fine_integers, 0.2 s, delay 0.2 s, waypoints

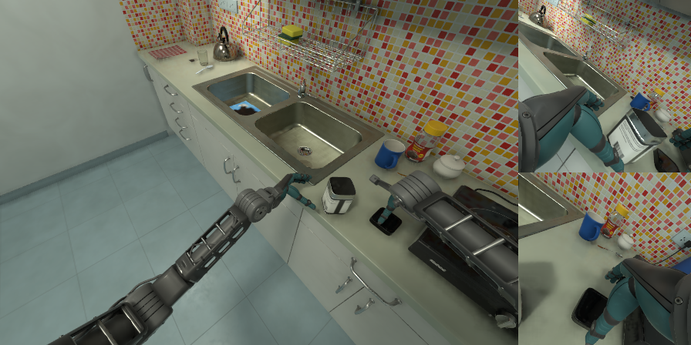R 736 -166 67, -1 0 -100, 91 -41 -1, 96, tips 15 -12 123, 21 106 124, 4 106 125, -13 107 122. L 683 83 73, 39 -82 -42, -90 -43 0, 96, tips 15 12 123, 21 -106 124, 4 -106 125, -13 -107 122. Camera 230 36 640, 59 31 -75, 46 -89 0
73639,-16572,6659,-26347,-17044,147,9600,1495,-1203,12306,2111,10565,12424,395,10633,12532,-1254,10668,12163,68274,8347,7313,19031,-11933,12215,9600,1503,1199,12308,2111,-10568,12423,399,-10622,12529,-1256,-10690,12154

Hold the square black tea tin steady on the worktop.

73928,-16884,5959,-26351,-17062,97,9600,1492,-1200,12307,2113,10562,12425,393,10631,12533,-1256,10666,12164,68608,7724,6509,19062,-11939,12194,9600,1502,1195,12310,2112,-10562,12425,400,-10616,12531,-1257,-10692,12153
